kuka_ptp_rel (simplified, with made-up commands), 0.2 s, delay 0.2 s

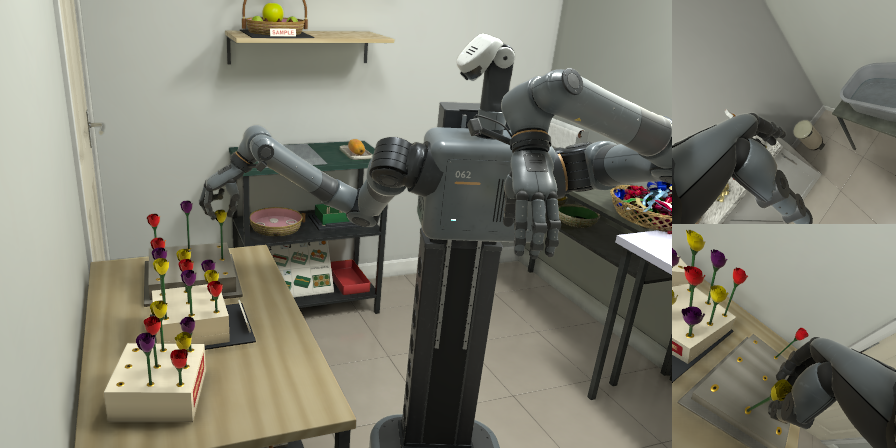R joints -45 9 92 124 52 -88 4, -85 -665 198, 0 -1 -100, 27 -96 1, 29, tips 17 22 124, 25 67 125, 6 68 125, -13 40 65. L joints 103 42 -57 87 -107 98 -115, 526 -53 430, 0 0 -100, -100 0 0, 96, tips 17 13 122, 29 -106 123, 6 -107 125, -18 -107 121. Torso joints 673. Base. Camera 1461 -362 828, -92 1 -39, -1 100 4

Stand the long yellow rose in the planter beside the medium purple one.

R: PTP_REL {A1 -1.15, A2 1.90, A3 1.60, A4 0.20, A5 1.82, A6 -1.96, A7 1.23}
R: GRIP(13.5)
R: SET_index({index_x -1.0, index_y -1.1, index_z -0.1})
R: SET_ring({ring_x 0.0, ring_y 0.0, ring_z -1.3})
